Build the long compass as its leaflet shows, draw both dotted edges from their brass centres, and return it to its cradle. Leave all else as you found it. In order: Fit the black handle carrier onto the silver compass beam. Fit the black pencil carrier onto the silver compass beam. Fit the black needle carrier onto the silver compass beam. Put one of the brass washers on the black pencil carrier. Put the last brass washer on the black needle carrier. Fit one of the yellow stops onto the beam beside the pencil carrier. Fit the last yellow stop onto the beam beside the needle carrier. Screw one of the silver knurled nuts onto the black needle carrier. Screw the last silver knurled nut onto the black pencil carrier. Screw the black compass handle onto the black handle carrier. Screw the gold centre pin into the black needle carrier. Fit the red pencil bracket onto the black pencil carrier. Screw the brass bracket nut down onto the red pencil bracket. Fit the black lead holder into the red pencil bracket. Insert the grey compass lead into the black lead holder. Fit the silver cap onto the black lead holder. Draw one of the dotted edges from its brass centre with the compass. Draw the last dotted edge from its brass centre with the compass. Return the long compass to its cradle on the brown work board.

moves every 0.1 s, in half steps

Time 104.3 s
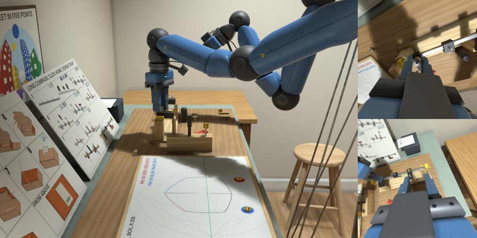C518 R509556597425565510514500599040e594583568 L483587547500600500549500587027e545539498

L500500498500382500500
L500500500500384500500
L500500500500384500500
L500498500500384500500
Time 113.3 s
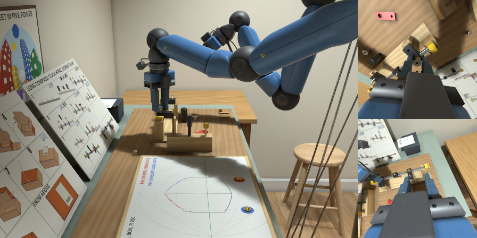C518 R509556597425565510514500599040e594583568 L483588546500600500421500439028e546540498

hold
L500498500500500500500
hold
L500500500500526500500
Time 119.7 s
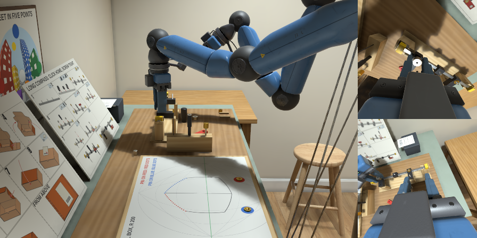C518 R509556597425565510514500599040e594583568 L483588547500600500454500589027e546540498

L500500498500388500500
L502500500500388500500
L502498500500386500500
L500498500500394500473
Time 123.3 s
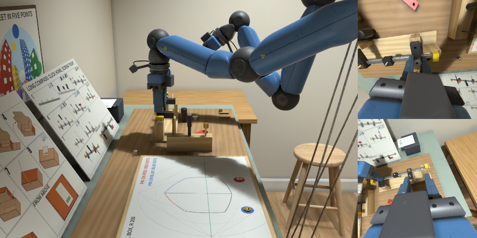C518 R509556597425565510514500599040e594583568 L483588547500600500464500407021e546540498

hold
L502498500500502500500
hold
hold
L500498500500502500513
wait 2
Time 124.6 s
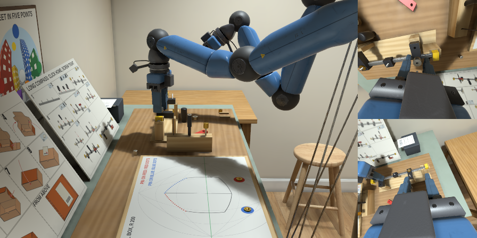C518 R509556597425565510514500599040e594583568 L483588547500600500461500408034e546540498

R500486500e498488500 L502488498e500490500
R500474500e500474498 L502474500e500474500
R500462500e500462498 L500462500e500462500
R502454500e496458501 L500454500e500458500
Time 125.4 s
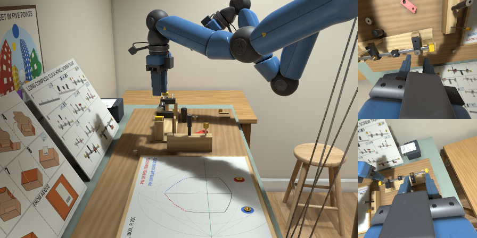C518 R509540597425565510514500599040e593568569 L483572547500600500461500408034e545526498

R500462500e502460498 L500462500e500460500
R502460500e500460500 L500462500e500460500
R502460500e500460500 L500460500e500462500
R500462500e500460500 L500462500e500462500
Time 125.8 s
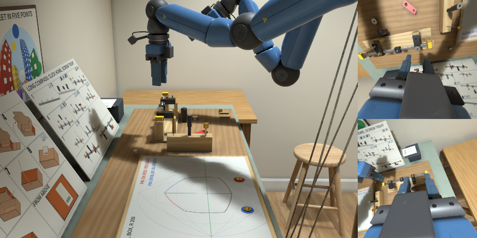C518 R509532597425565510514500599040e593560569 L483564547500600500461500408034e545517498

R500460500e498460500 L500460500e500462500
R500460500e500460500 L502460498e500462500
R500460500e500460498 L502460498e500460500
R500462500e502460498 L500462500e500460500
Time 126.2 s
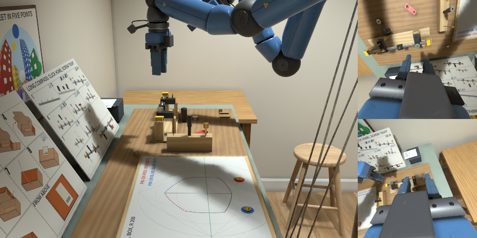C518 R509523597425565510514500599040e593551569 L483555546500600500461500408034e546508498

R502470498e509462493 L500470500e500462500
R502482498e511472491 L500482500e502472498
R500494500
L500498500
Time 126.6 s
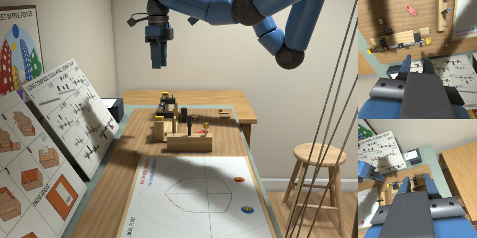C518 R509519597425565510514500599040e595545568 L483551546500600500461500408034e546502498

hold
hold
hold
R502510498503498496497 L503496490500490502506
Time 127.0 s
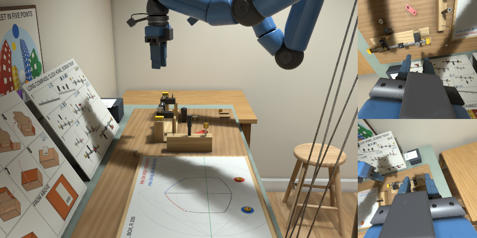C518 R509519597425565510514500599040e594545568 L483551547500600500461500408034e546503498

R503526496505496491497 L507494477501478506500
R503550492511490481500 L512494457505458511500
R504574488514482474500 L517492438506440513500
R506594485517476468500 L519490424510426516500
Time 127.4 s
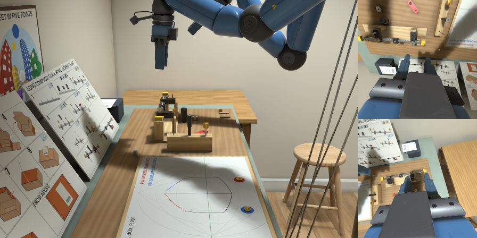C518 R510530596433574510505492600037e597546566 L485549538492600502491501400040e551514492

R508608485517472464500 L520488416513418520500
R508614485515470462500 L523488410516416518500
R508614487513468461500 L525488411518416515500
R508614487511466461500 L524488412522416515500
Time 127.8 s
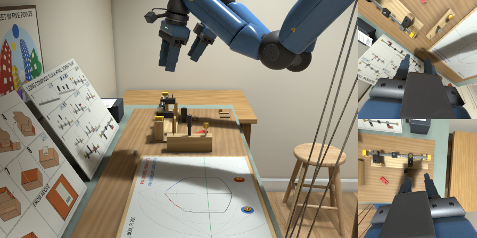C518 R511555593454589506479482596037e600546563 L490547519477597505550516415040e562530479

R508614485509466461500 L522488412524416515500
R508612485507464463500 L523488410525416511500
R508610487505464464500 L523488410527418510500
R508602487503466466500 L523488410529418510500
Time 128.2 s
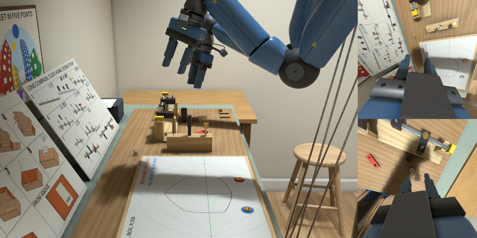C518 R513580590481598503449487585037e597546563 L495544500464593505587536465040e573538468

R508590489500470470500 L525488411531420508500
R505574491499476478500 L525488411533420509500
R505560493500484484500 L525488411535420509500
R503538496499492492500 L524488412535424509500
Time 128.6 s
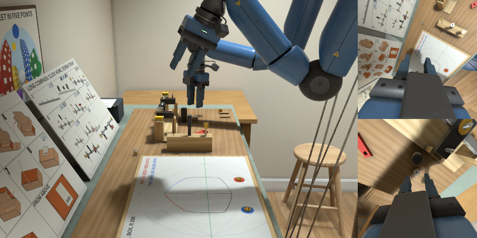C518 R514598588499600501432499574037e591545564 L501541480454589503585543530040e583543459

R500522498 L526486413537424507500
R500510500 L526486413539424507500
L526488413541426508500
L524488416541430508500
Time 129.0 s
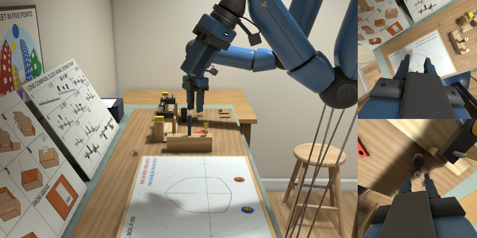C518 R514601587500600500431500573037e591545564 L506538460447585502550529582040e592546452

R500500500 L521488422541436508500
L519490436535446507500
L515492450527458506500
L509494467518472504500
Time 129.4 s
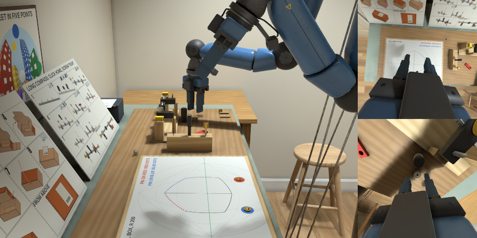C518 R514601587500600500431500573037e591545564 L511536446442581502510505599040e599547450

L505498480510484503500
L503498490506494503500
L501498496502498500500
L500500500
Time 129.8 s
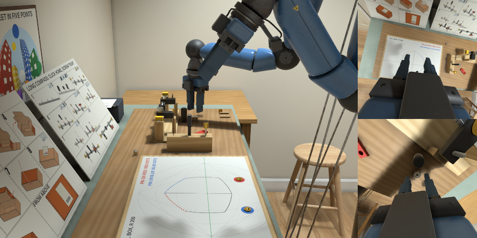C518 R514601588500600500432500573037e591545564 L511536443441580502503499600040e600547450

hold
R500500500
R500508500
R502518500
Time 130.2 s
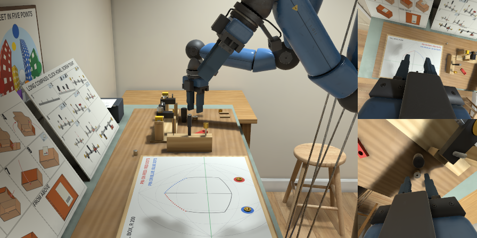C518 R514602587500600500431500573037e591545564 L511536443441581502503500600040e600547450

R502528500
R500534500
R500528500
R500518500
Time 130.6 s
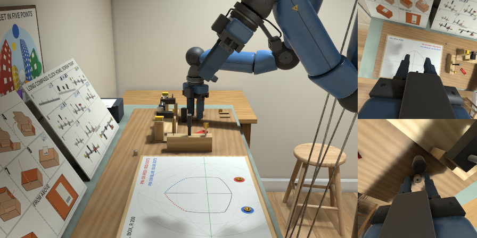C518 R514609588500600500432500573037e591545564 L511536443441581502503500600040e600547450

hold
hold
R500498500500500500463
hold
hold
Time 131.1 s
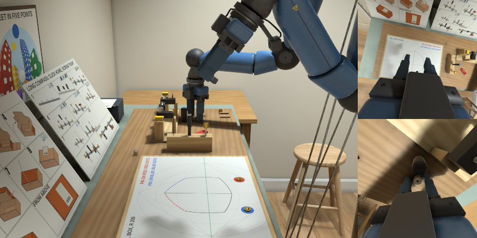C518 R514610587500600500432500573037e591545564 L511536443441581502503500600040e600547450

hold
R500500500
hold
hold
hold
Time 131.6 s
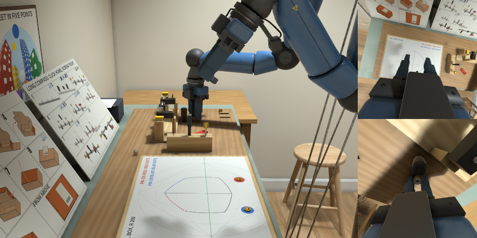C518 R514610587500600500432500573021e591545564 L511536443441581502503500600040e600547450

R500484500
R500464500
R500434500
R500408500500498500500
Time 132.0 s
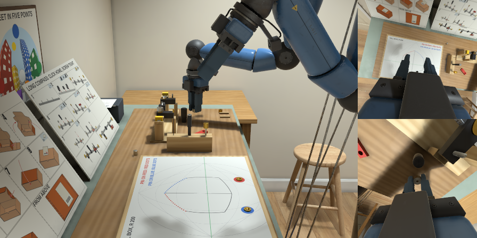C518 R514599588500600500431499573021e591545564 L511536443441581502503500600040e600547450

R496396499500490500500
R488396500500478500500
R474424500500454498500
R462456501500432498500
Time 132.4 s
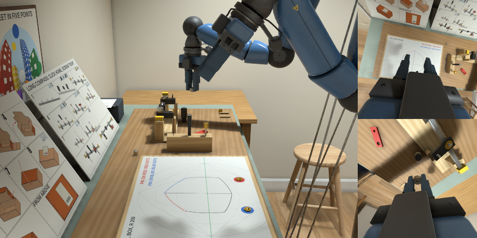C518 R510580588500600501415500553021e586543566 L512536443441580502503500600040e600547450

R451478501500418500500
R449488501500414500500
R450492499500412500500
R452492499500412500500
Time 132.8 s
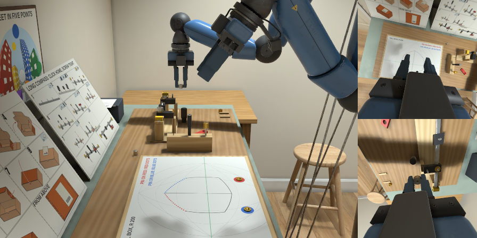C518 R499577588500600500401500490021e575539568 L511536443441581502503500600040e600547450

R452490499500412502500
R451490501500412502500
R451492501500414500500
R456498500500422500500
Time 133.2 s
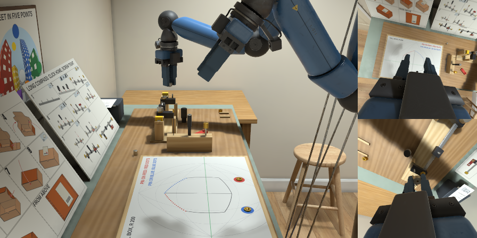C518 R488576588500600500428500431021e565534569 L511536443441581502503500600040e600547450

R468518500500440502500
R480536501502460502500
R490536501502480502500
R496524499
